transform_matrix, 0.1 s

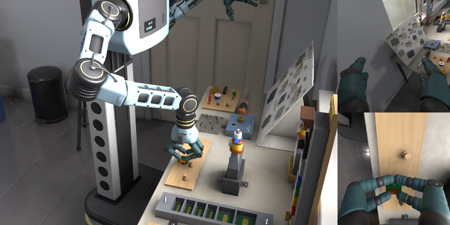R 383 -268 29, 0 0 -100, 98 21 0, 0, tips 19 -6 109, 19 7 109, -19 13 109, -19 -13 109. L 286 498 323, 84 -40 -36, -52 -78 -35, 112, tips 19 66 131, 19 -66 131, -19 -66 131, -19 66 131. Base. Camera 854 -1223 834, -42 75 -51, 88 48 0
right matrix: -0.213 0.977 0.004 0.383 0.977 0.213 -0.004 -0.268 -0.005 0.003 -1.000 0.029; gripper: 0.000; thumb: 0.019 -0.006 0.109; index: 0.019 0.007 0.109; middle: -0.019 0.013 0.109; ring: -0.019 -0.013 0.109
left matrix: 0.136 -0.520 0.843 0.286 -0.484 -0.777 -0.402 0.498 0.864 -0.354 -0.357 0.323; gripper: 0.112; thumb: 0.019 0.066 0.131; index: 0.019 -0.066 0.131; middle: -0.019 -0.066 0.131; ring: -0.019 0.066 0.131
base: 0.000 0.000 0.000

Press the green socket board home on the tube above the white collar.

right matrix: -0.213 0.977 0.000 0.378 0.977 0.213 -0.016 -0.281 -0.016 -0.003 -1.000 0.027; thumb: 0.019 -0.004 0.109; index: 0.019 0.005 0.108; middle: -0.019 0.010 0.108; ring: -0.019 -0.011 0.108
left matrix: 0.135 -0.520 0.843 0.286 -0.484 -0.777 -0.402 0.498 0.864 -0.354 -0.357 0.323
